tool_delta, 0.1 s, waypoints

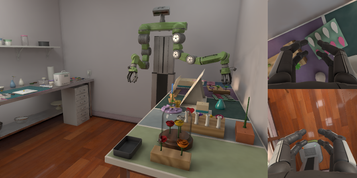R -23 322 1808, -15 93 -34, -81 8 58, 31, tips 18 -24 146, 18 23 147, -18 23 147, -18 -23 147. L 866 303 1608, 20 98 -8, -72 9 -69, 25, tips 18 21 146, 18 -20 147, -18 -20 146, -18 20 146. Base. Camera 437, 0 22 98, 100 -1 0

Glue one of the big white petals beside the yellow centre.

R500501500500500500501t500500500i500501500m500501500r500499500 L505477576505504438501t500500500i500500500m500499500r500501500 B500500500
